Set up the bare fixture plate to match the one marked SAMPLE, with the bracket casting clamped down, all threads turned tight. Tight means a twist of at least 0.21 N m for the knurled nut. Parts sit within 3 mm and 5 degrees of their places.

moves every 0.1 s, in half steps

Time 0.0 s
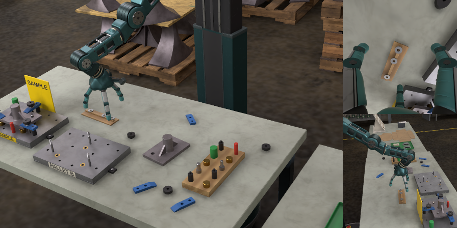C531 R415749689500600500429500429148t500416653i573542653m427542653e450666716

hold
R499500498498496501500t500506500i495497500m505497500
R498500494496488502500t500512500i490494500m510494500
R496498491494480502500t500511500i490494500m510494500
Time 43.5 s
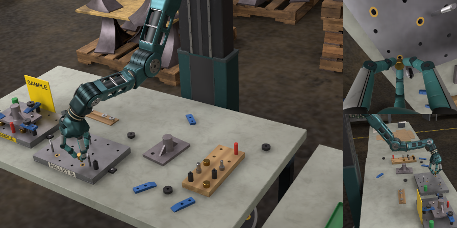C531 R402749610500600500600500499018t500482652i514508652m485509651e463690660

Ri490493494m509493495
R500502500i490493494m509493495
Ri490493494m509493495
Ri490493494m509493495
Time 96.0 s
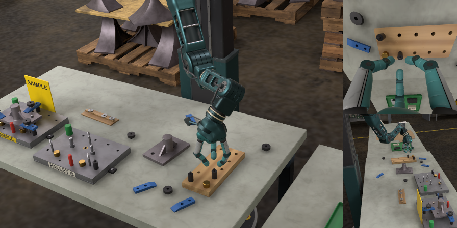C531 R515743582500600500592500539029t500477653i520512653m480512653e509690651

hold
hold
hold
R498518502
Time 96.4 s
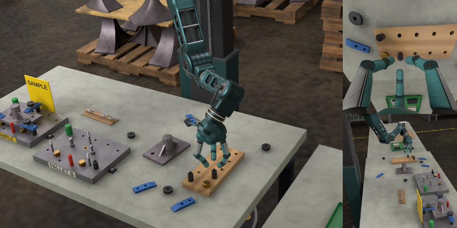C531 R515744582500600500592500539029t500477653i520512653m480512653e509690651

R499538504
R499550504
R500548502
R500538500
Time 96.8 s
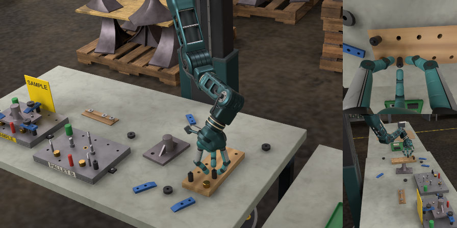C531 R515753583500600500592500539029t500477653i520512653m480512653e509690651

R500526500
R500512500
R500504500
hold
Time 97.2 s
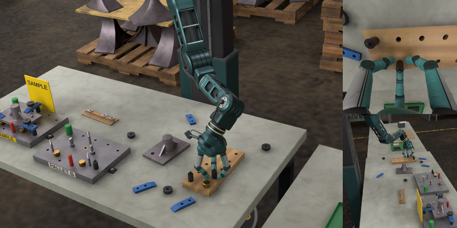C531 R515756583500600500592500539029t500477653i520512653m480512653e509690651

hold
Rt500503500i497498500m503498500
Rt500509500i495497500m508495500
Rt500505500m507496500
Rt500506500i495497500
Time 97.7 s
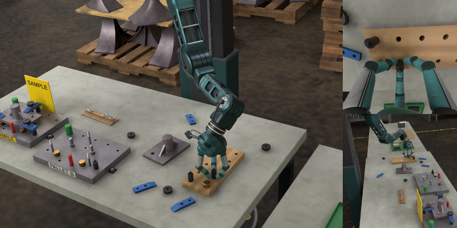C531 R515756582501600500592500539018t500484653i516509653m485509653e509690651

Rt500504500i495497500m501499499
Rt500503499i496498498m505497498
Rt500505497i493496496m510494495
Rt500506496i493496495m511494494
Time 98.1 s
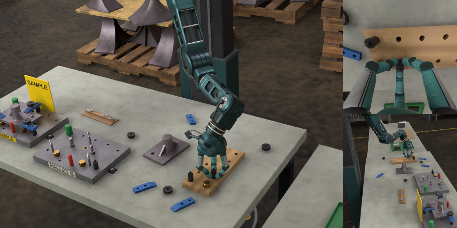C531 R515756582501600500592500539014t500486652i513507652m486508653e509690651

R500496502m510494495
R498478502
R495460503
R480450511
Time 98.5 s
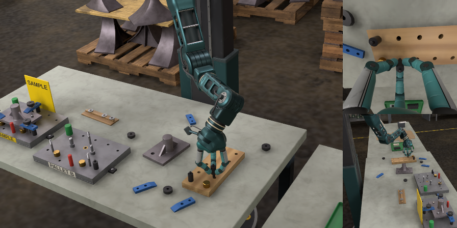C531 R514751583500600500592500539013t500486652i513507652m486508653e508691652

R460450523500502500500
R435462539500504500500
R417476550500506500500t500507497i492495496m511493494
R405486559500508500500t500508496i490495495m513493493
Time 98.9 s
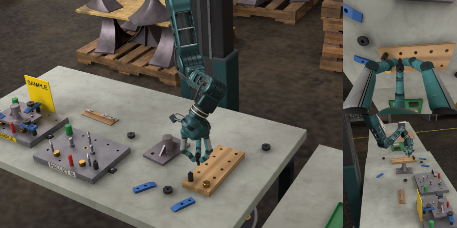C531 R500744591501600499593499536013t500486652i513507652m486508653e502696660

R399488560500508502500i490494494
R399490562502508502500
R399492562502508502500
R399492562500508500500i490495495m513492493
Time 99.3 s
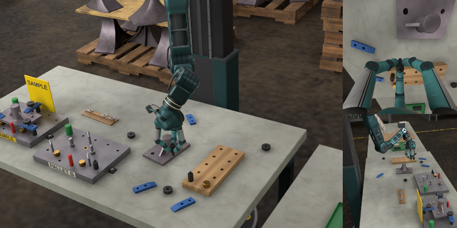C531 R480742604501600500595499530013t500486652i513507651m486508652e495701672

R399492560500508500500
R399490560500506502500
R397490560500508502500
R399492562500508502500
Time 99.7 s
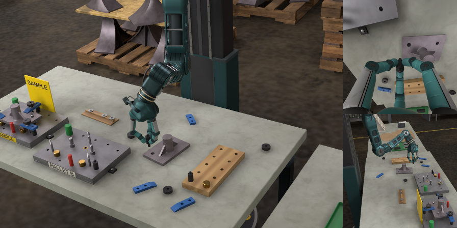C531 R459740617501600499597499525013t500486652i513507652m486508652e491703682

R399492562500508502500
R399490562500508502500
R399490560500508502500
R399490560500508502500
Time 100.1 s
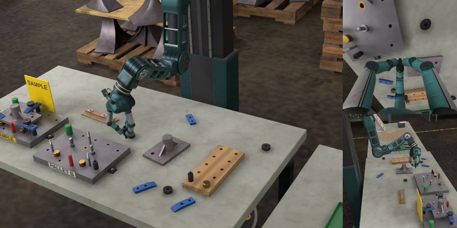C531 R438739630501600500598499520013t500486652i513507652m486508652e489703686

R399492560500506502500
R399492560500508502500
R399494560500508502500
R404508557500508502500
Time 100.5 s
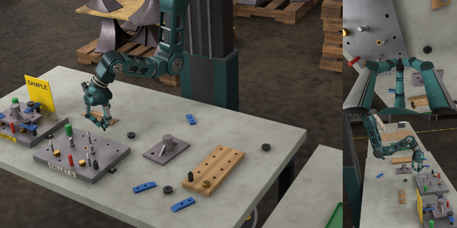C531 R417737642501600499599500515013t500486652i513507652m486508652e483702685

R417524550
R450540532502504502500
R480548513
R500540500
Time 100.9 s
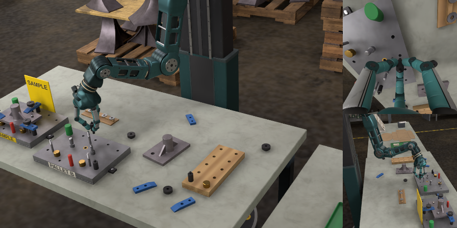C531 R408746648501600500599499512013t500486652i513507652m486508652e479702685

R503526497
R502514498
R500510500
hold
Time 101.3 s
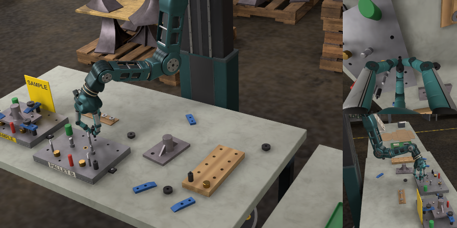C531 R408749648500600500599500512013t500486652i513507652m486508652e480702686

R500502500
hold
hold
hold
hold
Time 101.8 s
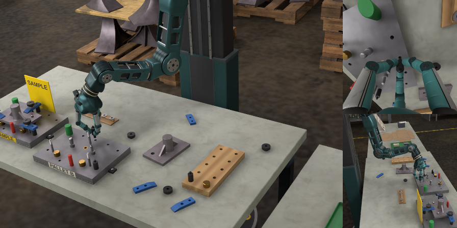C531 R408749648500600500599500512013t500486652i513507652m486508652e480702686

R500502500i491496495m514492492
R502504498
R502514498
R502522500
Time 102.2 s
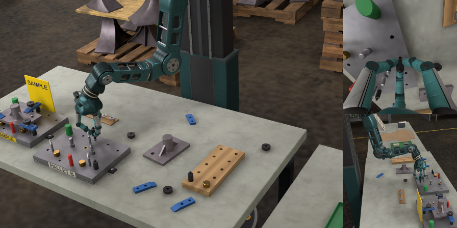C531 R409751648500600500599500512013t500486651i513507651m487508652e481702686

R500526500
R500522500
R500516500
R500512500
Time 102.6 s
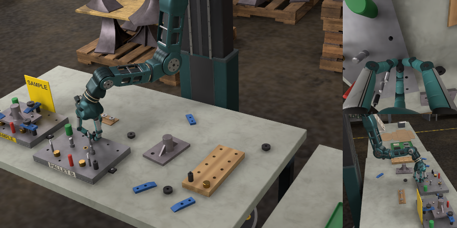C531 R409755648500600500599500512013t500486651i513507651m487508652e481702686

hold
hold
hold
Rt500504498i495498498m507496496
Rt500501500i499500500m501500500
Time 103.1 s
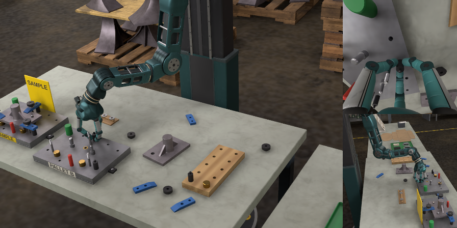C531 R409756648500600500599500512013t500486652i513508652m486508652e481702686

Rt500499500i501500500m499500500
Rt500498500i501501500m499501500
Rt500498499i502501499m498501499
Rt500497500i502501500
Rt500492500i507504500m493504500
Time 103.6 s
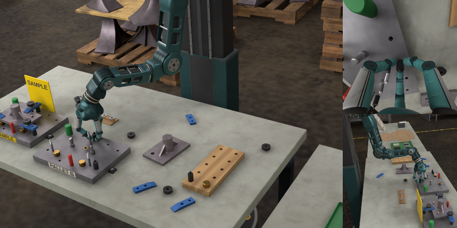C531 R409755648500600500599500512019t500482652i516509652m484509652e481702686

Rt500492501
hold
Rt500497501i503502501
hold
Rt500499500
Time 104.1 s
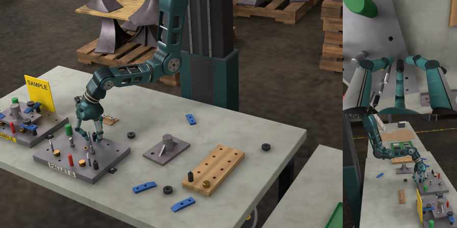C531 R409755648500600500599500512034t500475653i522513652m478513653e481702686

R500486500
R500464500
R502440500
R503424497
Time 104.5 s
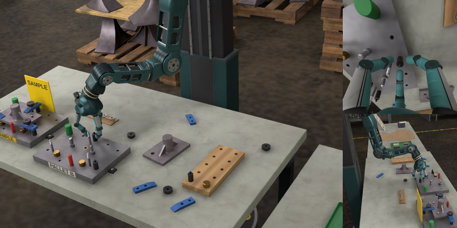C531 R409749648500600500599500512035t500475652i522513653m478513653e481702686

R521428483
R547446463500500498500
R574468446
R588484435
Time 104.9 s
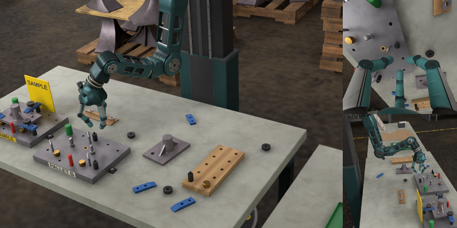C531 R417737641500600500599500512035t500474652i522513653m478513653e482702684

R593494430
R593498430
R593500430
R593498430
